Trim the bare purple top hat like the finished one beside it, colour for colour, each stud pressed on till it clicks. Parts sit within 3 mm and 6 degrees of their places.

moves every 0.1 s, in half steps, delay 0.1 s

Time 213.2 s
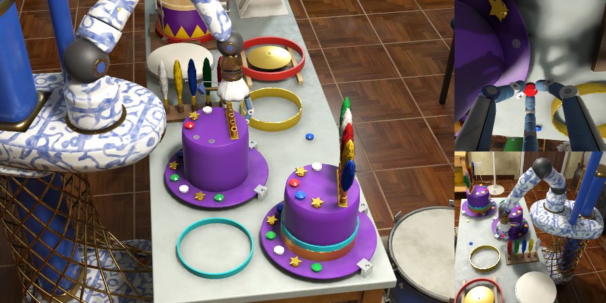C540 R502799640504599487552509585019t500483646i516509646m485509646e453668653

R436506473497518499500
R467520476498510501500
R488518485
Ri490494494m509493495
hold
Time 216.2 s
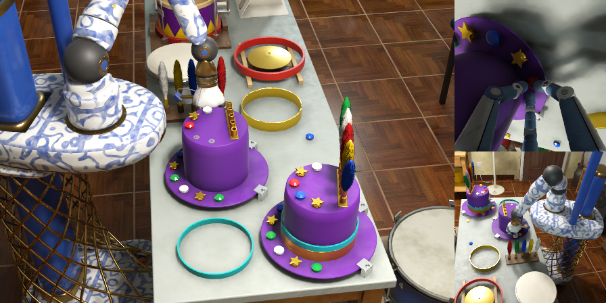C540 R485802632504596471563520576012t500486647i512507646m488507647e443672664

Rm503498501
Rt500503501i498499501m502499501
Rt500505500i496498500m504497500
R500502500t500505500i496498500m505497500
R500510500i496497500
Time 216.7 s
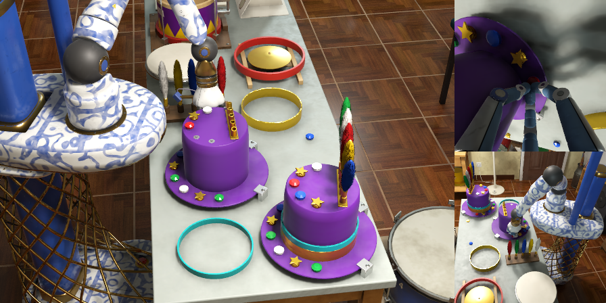C540 R485803632505596471562520576001t500492647i508504647m493504647e443672664

R499520498t500505498i495497498m506497497
R499528498t500507497i495497498m507496496
R499532498
R500530496t500510495i494497498m511495494
hold
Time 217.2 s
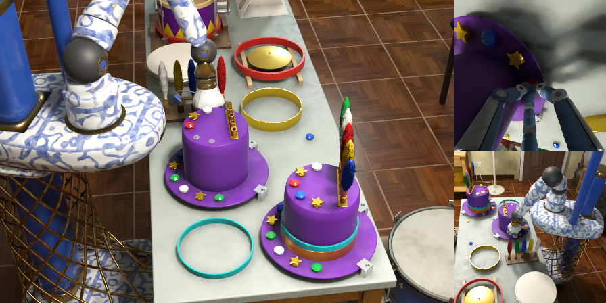C540 R485804633505596471562519576000t500492648i504502644m492503648e444674664

hold
R500510496
R501488497
R503464507501500502500
R512446521503496503500
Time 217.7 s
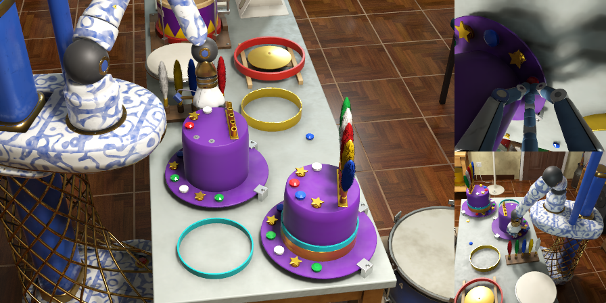C540 R485803633505596471562520576000t500493648i505503646m493503648e443673664

R548460529510490505500t500502498i499499498m504498497e509478479
R586486529516482507500t500490499i510505500m493505499
R608506524518478508500t500482499i517509500m485509499
R611512521520478507500t500483500i516509501m485510500
R612514517519480505500t500489500
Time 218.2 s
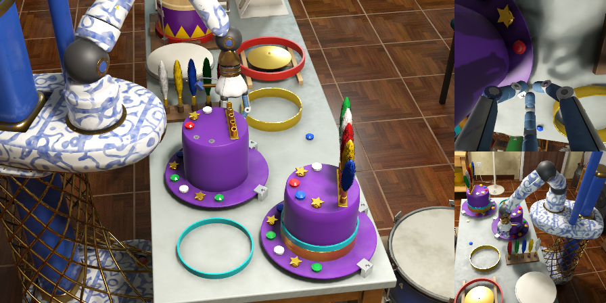C540 R503797640502598482551514585020t500481647i515508646m485508646e450670658

R612514512519482503500e580538458
R612514508516484502500m498501500
R614512505513488501500i501501500
R615506502511492500500
R613502503508492499500
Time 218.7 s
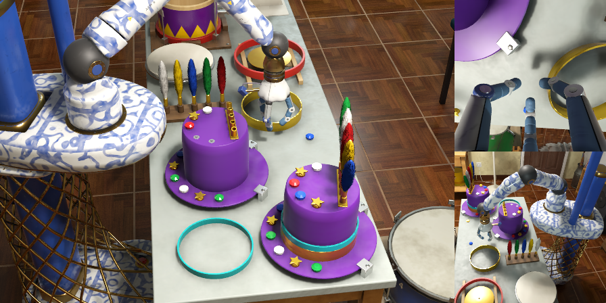C540 R530800643500600495538505592036t500474647i522513647m477513647e471681647

R609502505506494500500
R601508506506496498500e548584475
R572520504e537574479
R538528504e526552484
R516522502502500499500e511528489
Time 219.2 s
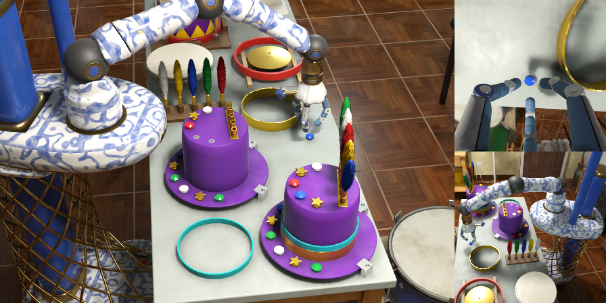C540 R557803643499600499534501594037t500474647i523513647m477513647e485701639

R504508500502500499500e504510499
R500502500
hold
R500502500
R500512500500508500500
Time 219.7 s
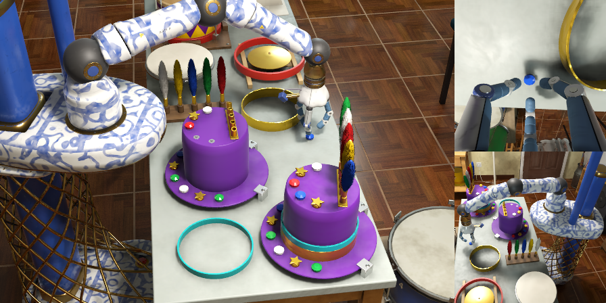C540 R558805644500600500534500594037t500474647i523513647m477513647e486704638

R499522498500516500500
R499530498500518500500
R498532501500514500500
R498530501500510500500
R500526500
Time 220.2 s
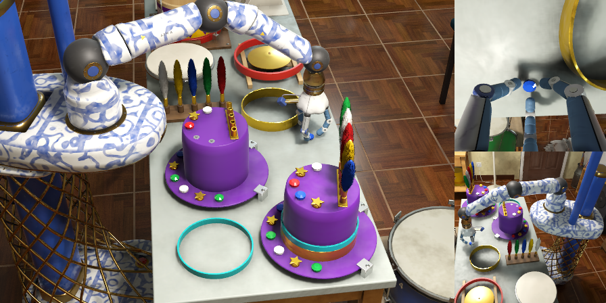C540 R558811644499600500545500589037t500474647i523513647m477513647e487709638

R499516498
hold
Rt500506500i495497500m505497500
R500504500500500500500t500511500i490494500m509495500
Rt500504499i495497499m504497499
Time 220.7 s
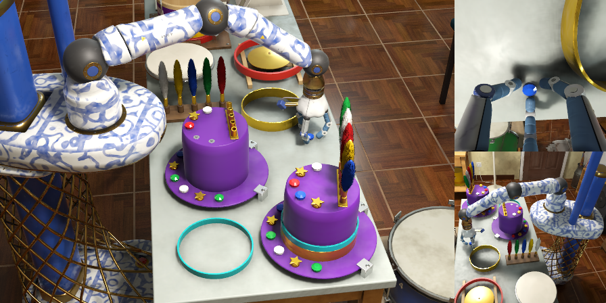C540 R558813644500600500546500589035t500475647i523513647m478513647e488711638

Rt500507497i491495496m509494496
Rt500508496i489493494m511493494
Ri489494495
Ri490495496m510495496
hold
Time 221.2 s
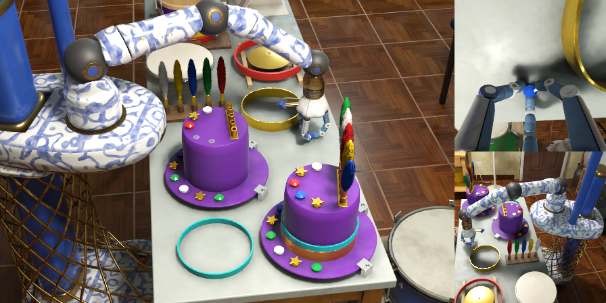C540 R558814644500600500546500589020t500482645i516509645m485509645e488711638

hold
R498482501
R495458498500502500500
R484432491500508500500
R469420482500516500500
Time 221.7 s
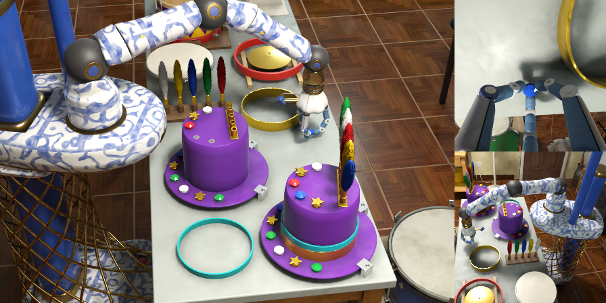C540 R557808643500600500548500588020t500482646i516509646m485509646e487707638

R450416472500524500500e460400513
R437420465500532500500e451400513
R431422460498534501500e447404508
R428424459499536503500e444412500
R428424457499536503500e443418497
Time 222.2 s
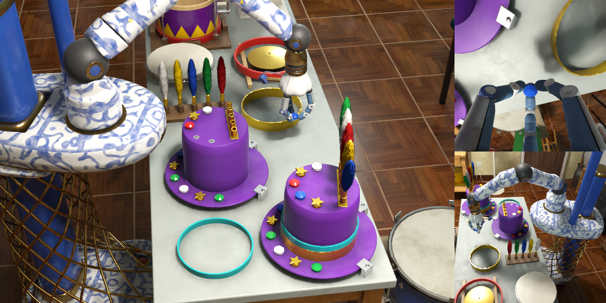C540 R545789636501600500566499575020t500482646i516509646m485509646e476682641

R425426456499536503500e440422494
R425428456499536503500e438426490
R427430456499536503500e434432485
R425432452499536503500e433438481
R423436451501536502500e429440476
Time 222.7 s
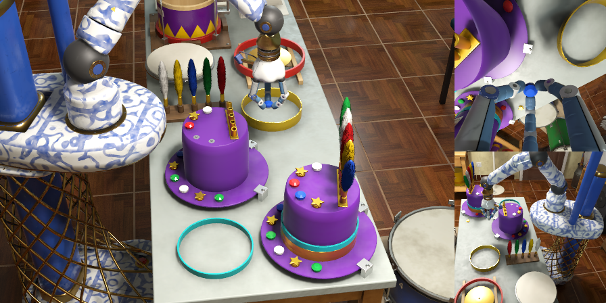C540 R523768623501600500588499547020t500482646i516509646m485509646e459661638

R419442448501536502500
R417452442499536503500m509494495
R415470437499534503500
R414486433499530503500
R413494431499526503500
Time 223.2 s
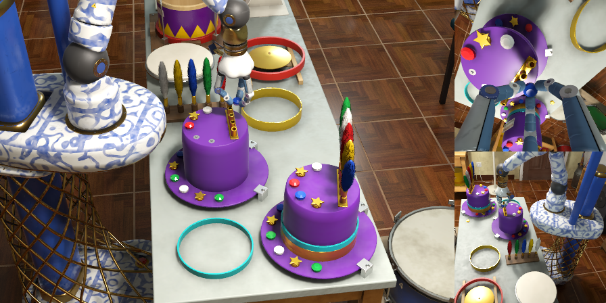C540 R502756608501600501598499517020t500482646i516509646m485509645e440646628

R413498431499522503500e445472446
R414504435499518503500
R420512443497512503500
R444522462
R471528481498502501500
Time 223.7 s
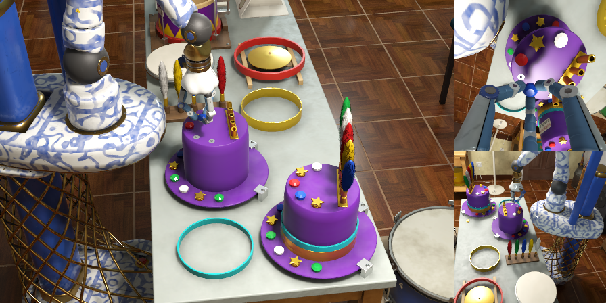C540 R480758592500600501600500501020t500482646i516509646m485509645e426638612

R491522493
hold
hold
hold
R499510498500504500500t500508497i489494495m510493495
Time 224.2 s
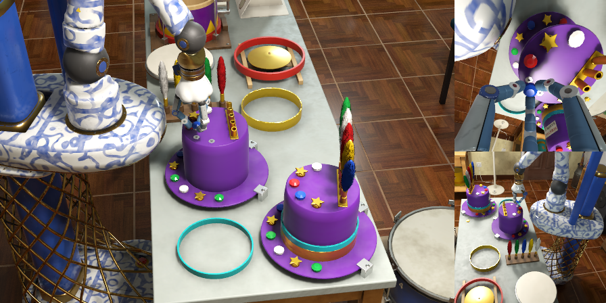C540 R478762591500600500600500501020t500482646i516509646m485509645e427638612

R497520497500510500500t500509496i488494494m511493494
R497524497500510500500
R499524498500506500500t500510496i488494494
R499520498m512493494
R499516498500502500500t500507497i491495496m509494496
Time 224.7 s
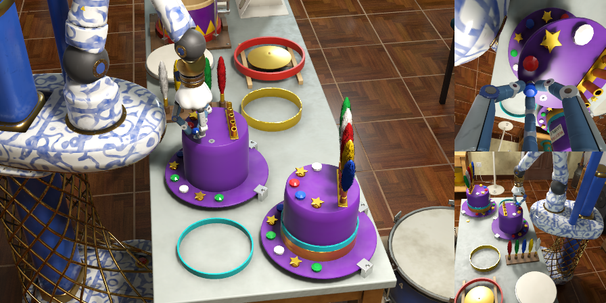C540 R477767590500600500600500495019t500483646i516509646m485509645e433640616

Rt500502499i497498499m503498499
R500504500t500499500i501500500m499500500
Rt500498500i501501500m499500500
Rt500498500i501501500m498501500
Rt500498500i502501500m498501500
Rt500498500
